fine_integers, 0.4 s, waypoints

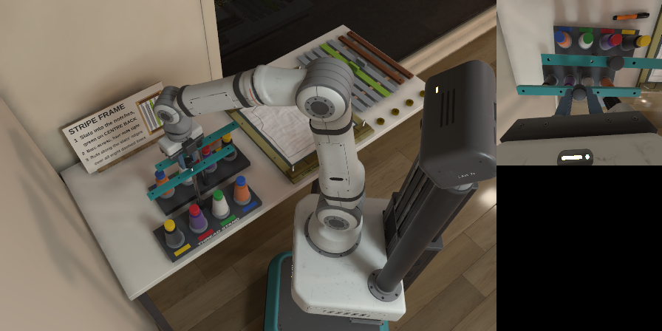R 482 -87 1068, -1 0 -100, -66 -75 1, 27. Base. Camera 213 562 1998, 9 -57 -82, -99 -10 -4
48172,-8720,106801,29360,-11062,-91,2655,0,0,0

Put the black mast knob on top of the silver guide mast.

47433,-8113,106658,29363,-11067,-87,0,-6,-1,0
